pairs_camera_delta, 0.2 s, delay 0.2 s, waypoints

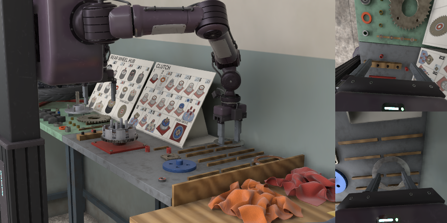R 213 96 1711, 0 98 22, 84 -12 53, 59. L -273 -48 2004, 1 98 21, 84 -12 54, 110. Base. Camera 508, 0 -98 -21

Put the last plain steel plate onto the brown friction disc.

R: position x=-94 y=-27 z=+19 rotation rx=-0.3 ry=+0.1 rz=+0.0 grip=+6 | L: position x=+0 y=+0 z=+0 rotation rx=+0.0 ry=-0.2 rz=+0.0 | base forward=+0 left=+0 turn_left=-0.1
